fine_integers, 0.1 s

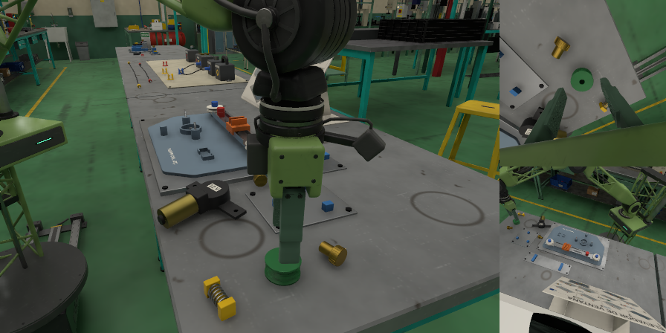R 1076 -242 56, 0 0 -100, 37 -93 0, 60. Base. Camera 1150 -559 301, -32 85 -42, 94 35 -1
107606,-24231,5558,30827,5991,-13,5977,0,0,0

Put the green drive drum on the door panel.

107602,-24230,4558,30813,5991,43,5977,1,2,1
